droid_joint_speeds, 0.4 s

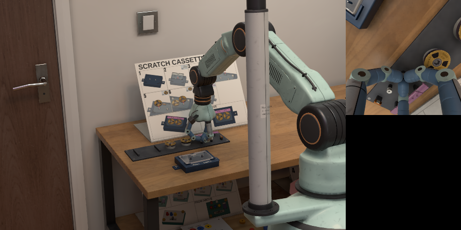R joints -11 53 69 -2 49 -5, 599 129 17, 2 1 -100, 96 29 2, 4, tips 0 -10 132, 8 5 132, -9 5 132. Torso joints 268. Camera -1219 729 879, 90 -24 -37, -27 -96 -2

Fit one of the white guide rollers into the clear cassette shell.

[-0.05, -0.13, 0.13, -0.01, 0.00, 0.08, 0.99, 0.000, 0.000, 0.000, 0.000, 0.000, 0.000, 0.000, 0.000, 0.000, 0.000]
